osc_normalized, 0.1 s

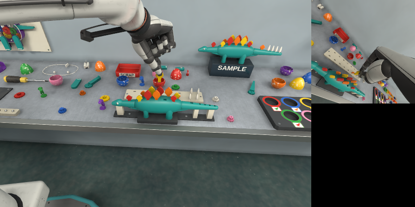R 348 -541 193, 0 -35 -94, 97 -23 9, 0, tips 21 58 176, 23 77 178, 9 64 89, -15 61 79, -32 60 72. Base. Camera -174 -465 491, 75 -10 -65, -12 -99 1

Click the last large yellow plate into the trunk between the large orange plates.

[-0.078, -0.023, -0.058, 0.002, -0.002, 0.003, 1.00, 0.000, 0.000, 0.000, 0.000, 0.000, 0.000, 0.000, 0.000, 0.000, 0.000, 0.000, 0.000, 0.000, 0.000, 0.000, 0.000, 0.000, 0.000]
